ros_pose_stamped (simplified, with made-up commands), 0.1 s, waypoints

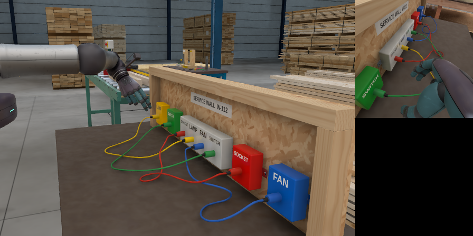R 531 416 167, 46 14 -88, 29 -96 0, 62, tips 15 8 124, 24 86 125, 6 85 125, -10 41 65, -22 40 58. Base. Camera 602 -848 412, 5 97 -23, 100 -5 0
pose: {position: {x: 0.5311, y: 0.4164, z: 0.1673}, orientation: {x: -0.958, y: -0.143, z: -0.245, w: 0.038}}
gripper: {position: 0.0620}
thumb: {thumb_x: 0.0151, thumb_y: 0.0084, thumb_z: 0.1239}
index: {index_x: 0.0238, index_y: 0.0856, index_z: 0.1251}
middle: {middle_x: 0.0059, middle_y: 0.0852, middle_z: 0.1253}
ring: {ring_x: -0.0097, ring_y: 0.0408, ring_z: 0.0654}
little: {little_x: -0.0216, little_y: 0.0395, little_z: 0.0585}
base: {forward: 0.0000, left: 0.0000, turn_left: 0.000}

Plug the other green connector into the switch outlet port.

pose: {position: {x: 0.4982, y: 0.4039, z: 0.1910}, orientation: {x: -0.960, y: -0.158, z: -0.230, w: 0.035}}
gripper: {position: 0.0625}
thumb: {thumb_x: 0.0152, thumb_y: 0.0079, thumb_z: 0.1239}
index: {index_x: 0.0238, index_y: 0.0859, index_z: 0.1250}
middle: {middle_x: 0.0058, middle_y: 0.0855, middle_z: 0.1253}
ring: {ring_x: -0.0097, ring_y: 0.0398, ring_z: 0.0658}
little: {little_x: -0.0208, little_y: 0.0396, little_z: 0.0591}
base: {forward: 0.0006, left: 0.0003, turn_left: 0.000}
